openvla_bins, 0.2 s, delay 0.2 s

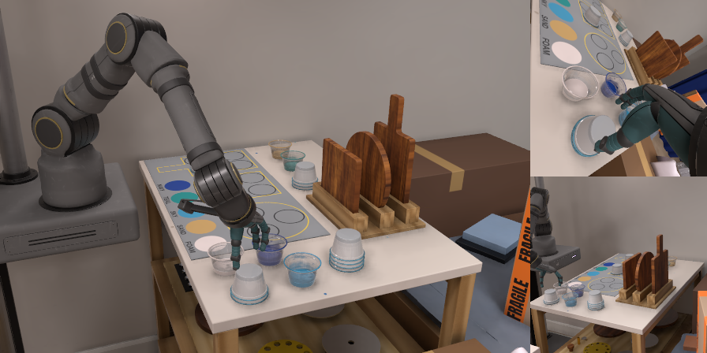R -32 146 1037, 0 92 38, 51 -33 79, 68, tips 13 -1 105, 20 79 106, 5 80 105. Base. Camera 616, 0 -92 -38

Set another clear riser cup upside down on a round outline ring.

128 128 128 129 129 129 215 128 128 128 128 128 128 128 128 128 128 128 128
